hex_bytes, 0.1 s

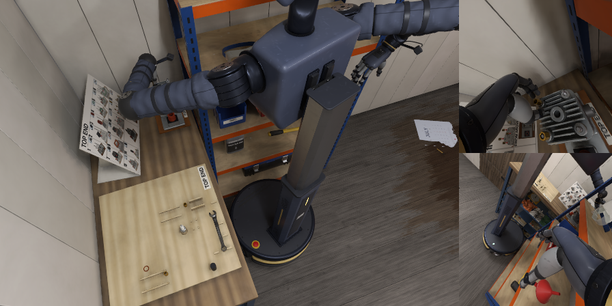R 569 893 963, 0 100 0, -88 0 -47, 96, tips 15 -12 123, 21 106 124, 4 106 125, -13 107 122, -28 104 102. L -394 946 1039, -1 100 1, 48 2 -88, 29, tips 15 -25 124, 23 -68 125, 7 -69 125, -10 -39 65, -21 -39 59. Base. Camera 1135, -3 83 55, 100 4 0

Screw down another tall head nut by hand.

8008008008008008000008008008008008008008008008008008008008008008008008008008068025B8B3C800800800800800800800800800800800800800800800800800800
